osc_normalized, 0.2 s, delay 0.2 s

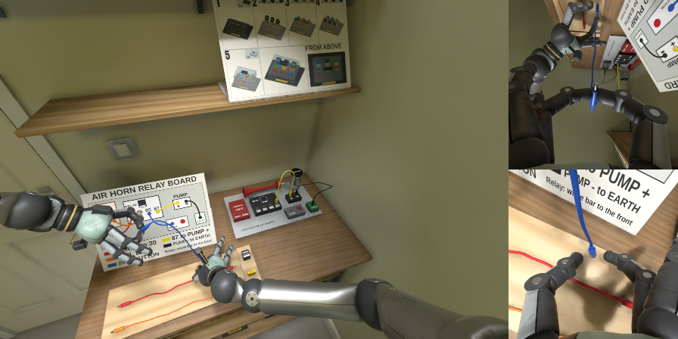R 519 96 50, 65 32 -68, 58 -80 17, 26, tips 0 -23 145, 23 100 132, 0 21 146, -23 102 129. L 512 225 299, 11 -73 -67, 99 14 0, 4, tips 0 13 129, 23 -77 145, 0 -8 131, -23 -77 146. Base. Camera 138 -13 791, 75 -14 -64, -18 -98 0

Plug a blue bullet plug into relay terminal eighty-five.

[0.000, 0.000, 0.000, 0.000, 0.000, 0.000, 0.80, 0.000, 0.045, -0.015, 0.000, -0.014, 0.013, 0.000, -0.071, -0.021, 0.000, -0.031, 0.019, -0.003, 0.001, 0.003, 0.000, 0.000, 0.000, 1.00, 0.000, 0.000, 0.000, 0.000, 0.000, 0.000, 0.000, 0.000, 0.000, 0.000, 0.000, 0.000, 0.000, 0.000, 0.000]
